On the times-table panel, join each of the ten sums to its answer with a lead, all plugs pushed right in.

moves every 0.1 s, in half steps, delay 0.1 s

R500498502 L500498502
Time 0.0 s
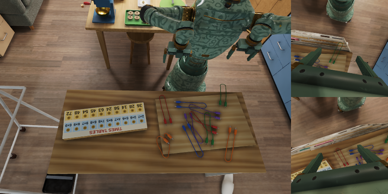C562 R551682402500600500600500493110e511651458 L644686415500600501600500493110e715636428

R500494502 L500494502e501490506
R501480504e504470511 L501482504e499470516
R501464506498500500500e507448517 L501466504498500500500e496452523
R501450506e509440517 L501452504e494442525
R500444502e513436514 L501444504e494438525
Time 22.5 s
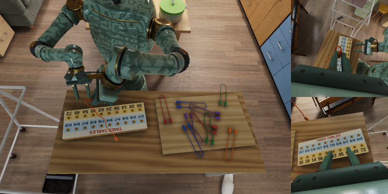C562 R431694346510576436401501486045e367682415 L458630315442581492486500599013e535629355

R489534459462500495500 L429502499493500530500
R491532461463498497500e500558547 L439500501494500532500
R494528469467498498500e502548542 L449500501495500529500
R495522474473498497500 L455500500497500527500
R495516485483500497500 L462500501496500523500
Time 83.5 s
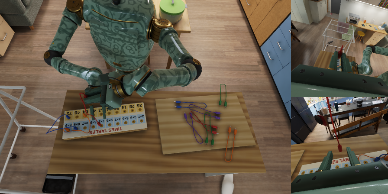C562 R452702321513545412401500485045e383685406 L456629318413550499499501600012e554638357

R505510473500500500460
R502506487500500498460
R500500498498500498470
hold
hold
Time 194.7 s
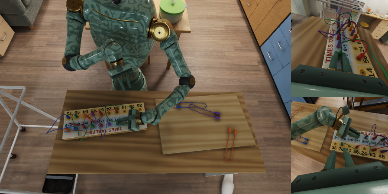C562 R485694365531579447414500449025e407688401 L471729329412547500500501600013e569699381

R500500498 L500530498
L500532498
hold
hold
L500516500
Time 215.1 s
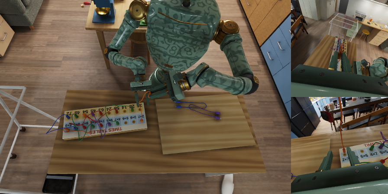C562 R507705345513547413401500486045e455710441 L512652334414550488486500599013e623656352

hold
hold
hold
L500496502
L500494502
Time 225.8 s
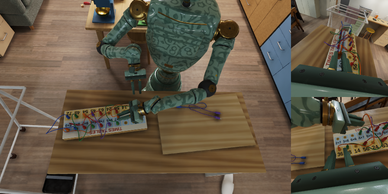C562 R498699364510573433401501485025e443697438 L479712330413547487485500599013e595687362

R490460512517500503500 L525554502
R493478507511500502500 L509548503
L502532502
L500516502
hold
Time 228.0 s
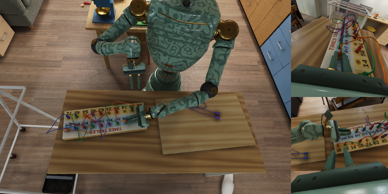C562 R497694366509579439401500485025e440689433 L483728331412546486485500599013e597696367

L502526500
L502532500
hold
hold
hold
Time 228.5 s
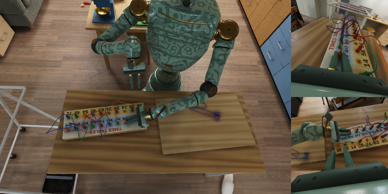C562 R497693366509579439401500485025e440689433 L482729331411544486485501599013e597696367

L502516500
L502504500503500491512
L502500502
hold
L502496502
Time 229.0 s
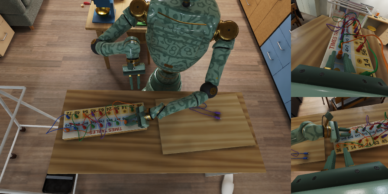C562 R496694365509579439401500485025e440688433 L482729331413547487485500599025e597695366

L502498500500500500500
L510492500
L519484505500500502500
L525476506499500504500
L527470505
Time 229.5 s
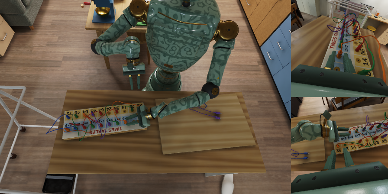C562 R497694365509579439401500485025e440688433 L485727332412546487485500599025e602695365

L530454507500500502500
L532436506500500502500
L541416505502498498500
L552406505502494489500
L569418498507482470500
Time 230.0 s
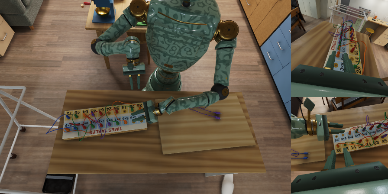C562 R497694365509579439401500485025e440688433 L496710332413547485483500599025e614688360

L586442491513470451500
L589468486518464444500
L589484484524460443500
L581496489527456448500
L575500497528452454500
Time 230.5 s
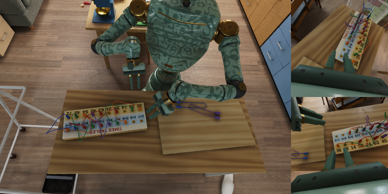C562 R497694365509579439401500485025e440688433 L518699329449582474453499588025e617664352

L567502508531448460500
L560504516532444466500
L555506521532440472500
L550506528531436478500
L546506532530434484500
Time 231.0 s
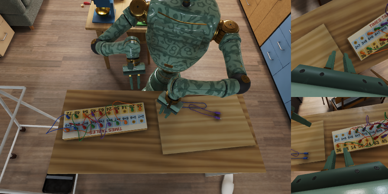C562 R497694365509579439401500485025e440688433 L535700332490598485415499552025e612654352

L543508535528434489500
L539508536527434493500e516524501
R498500500 L535508536526434497500
R483500495500506500500 L534508541525434502500
R466498490502510500500 L532508541523432504500
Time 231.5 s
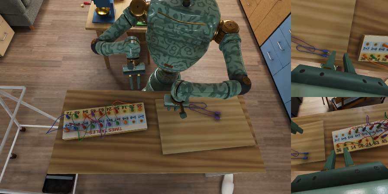C562 R496694365509579439401500485025e440688433 L545702341499600506400500497025e616658352

R448498485502514500500 L532510541521432506500
R435498479504518499500 L530510543520432509500
R431498478504520501500e488494512 L530510543518432511500
R429496480502520502500e492494510 L530512541517432513500
R429498480504520499500 L530516541515432516500
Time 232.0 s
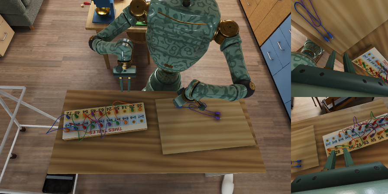C562 R480694360499581441400500501025e436686438 L555705353480596520427499431025e635677358

R431498480504520499500 L530518543513434516500e563576556
R431498480502520502500 L528520542509436517500e560574564
R433496480502518502500 L527524538507438517500
R444496484502516500500 L522532533505446515500
R459498489502512500500 L517542527504460511500
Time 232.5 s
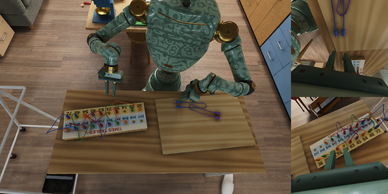C562 R461693354490583445402501519025e435683439 L563710364455589508481499402025e652696376

R479500494 L511550516503476506500
L505554505500492502500
R500500500498502500500 L500546502
L500534502500500500500
L500518500
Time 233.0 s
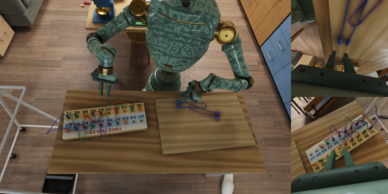C562 R457693353487583446403501524025e434683439 L565723367450587502496500400025e656703387

hold
hold
hold
L501516506
L499532508500498500500
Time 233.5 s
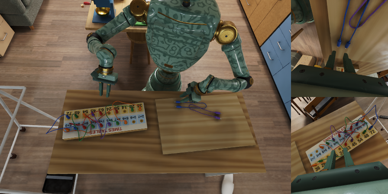C562 R457693353487583445403501524025e434683439 L565726367450587502496500400025e657703388

L499544508
L499550508
L499542506
L500530502
L500514502
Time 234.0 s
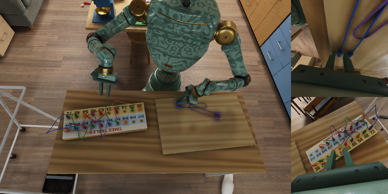C562 R457693353487583445403501524025e434683439 L564737369450587502497500400025e657707394

L500504502500498500475
hold
hold
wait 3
L500498500
L502488500
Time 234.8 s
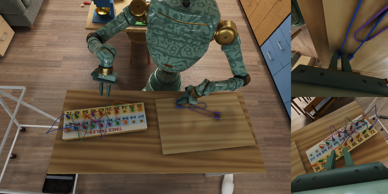C562 R457693353487583445403501524025e434683439 L564738369450587501498500400013e657708394

L502476500
L506456499500504498500
L512436498499508496500
L517416495501516492500
L521402494500526488500
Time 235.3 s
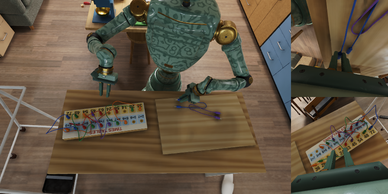C562 R457693353487583445403501524025e434683439 L567726368452588503493500400013e657701385

L527396493497540482500
L529394493494550477500
L531396492491558471500
L531396492486566470500
L529394493481570471500
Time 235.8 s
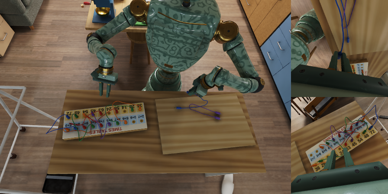C562 R457693353487583445403501524025e434683439 L574698366476596513451499413013e651674364

L529392493477572474500
R500498502 L527394493476570478500
L523394494472570481500e494364501
L516396497467568486500
L510394498466568492500
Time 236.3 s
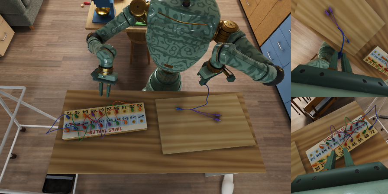C562 R457693353487583446403501524025e434683439 L581669364502600496407500464013e648637361

L506394501466570494500
L504396499465570498500
L502402500468566504500
L500412502473558507500
L500428502477548506500
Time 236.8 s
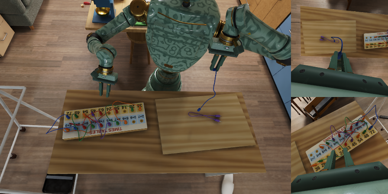C562 R457693353487583445403501524025e434683439 L583641363490594466404500528013e653620370

L500444500481538507500
L500462500489524506500
L500478500494514503500
L500490500
L500498500498502500500
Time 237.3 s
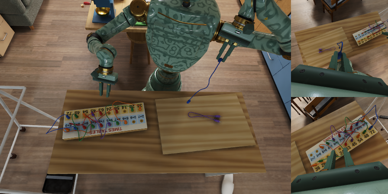C562 R457693353487583445403501524025e434683439 L583630363476588460415500552013e656619373

hold
hold
hold
hold
hold
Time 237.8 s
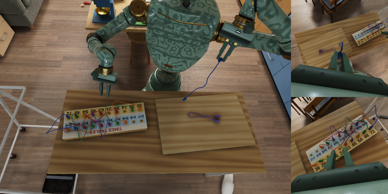C562 R457693353487583445403501524025e434683439 L583630363475588459415500553013e656619373

hold
hold
L500498502
hold
hold
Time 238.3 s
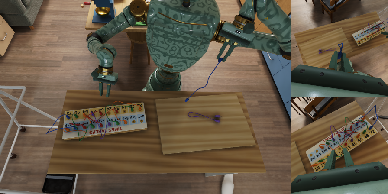C562 R457693353487583445403501524025e434683439 L583630363475588459415500553013e656619373

hold
hold
hold
hold
hold
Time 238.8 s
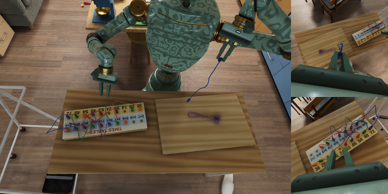C562 R457693353487583445403501524025e434683439 L583629363475588459415500553013e656619373

hold
hold
hold
hold
hold
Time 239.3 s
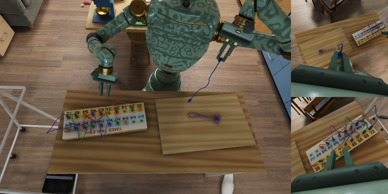C562 R457693353487583445403501524025e434683439 L583630363475588459415500553013e656619373

hold
hold
hold
hold
hold
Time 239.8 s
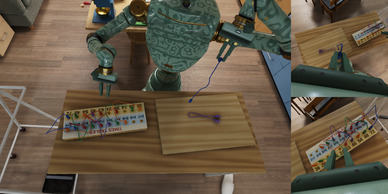C562 R457693353487583445403501524025e434683439 L583630363475588459415500553013e656619373

hold
hold
hold
hold
hold
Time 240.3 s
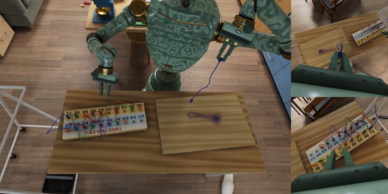C562 R457693353487583445403501524025e434683439 L583630363475588459415500553013e656619373

hold
hold
hold
hold
hold
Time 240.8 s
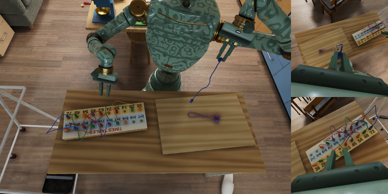C562 R457693353487583445403501524025e434683439 L583630363475588459415500553013e656619373

hold
hold
hold
hold
R500498500500500500520 L496498499498500502500
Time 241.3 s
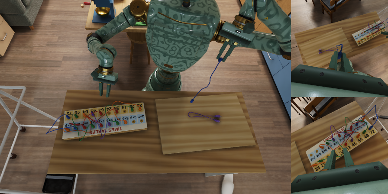C562 R457693353487583445403501524025e434683439 L583630363475588459415500553013e656619373

L489498494498502502500
L478500490496506503500
R502500502 L465500484493510505500
R516504497496500501500 L453498478491512508500
R530508495492500501500 L442498472489516508500
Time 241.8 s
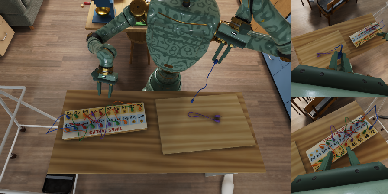C562 R458693353487582445403501524045e435684438 L575629360469585457419500558013e652620370

R543510492489500504500 L428498464487518508500
R553512490485500505500 L416498460488520510500
R559514489482500503500e530538488 L404498454488520512500
R563514489481498506500 L395498450488520512500
R561514487481498506500 L393498448488520512500
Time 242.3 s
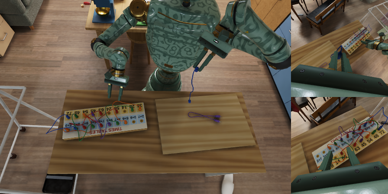C562 R473697350484573433403500523045e441692435 L550629348454577456431500572013e637623361

R559514489482500503500 L393500448488520514500e427532468
R561514489482500503500 L397500449488520514500
R563514489483500505500 L404498452488520514500
R561514489483500505500 L413496459488520514500
R559512489482498503500 L422498463489520516500
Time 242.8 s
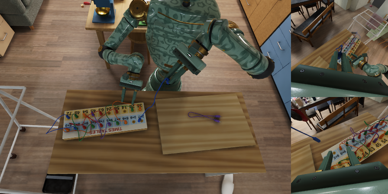C562 R489701346481560422403500524045e451701431 L523629335437567460446500584013e619631355

R559512489482498503500 L429498466491520516500
R555514490483500505500 L440498470491520516500
R547512491487500504500 L449498475493518516500
R533506494490500502500 L458498479492516514500
R518502499 L465498484494514511500
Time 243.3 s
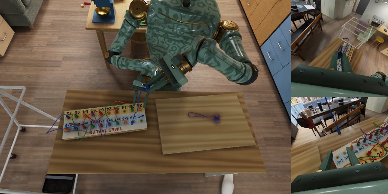C562 R503704343479548415403500524045e459706428 L506629327422554468462500592013e609639353

L473498487496510509500
L482498491497506507500
L489498496499504504500
hold
L500498502500502500500
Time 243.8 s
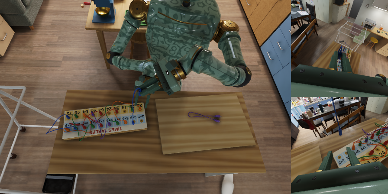C562 R503705343479548415403500524045e460706428 L502629324418550472468500595013e606642353

hold
hold
hold
R493494485 L500500500
R486490468
